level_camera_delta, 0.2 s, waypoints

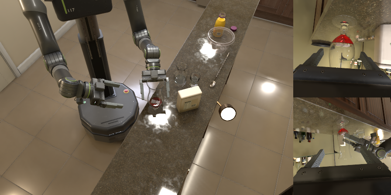R -140 866 655, 87 47 16, -18 0 98, 104. L 21 940 703, 6 47 -88, 100 0 7, 105. Camera 2038, -2 80 60, 100 2 0

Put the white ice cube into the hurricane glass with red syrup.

R500500501 L498482535500500500500
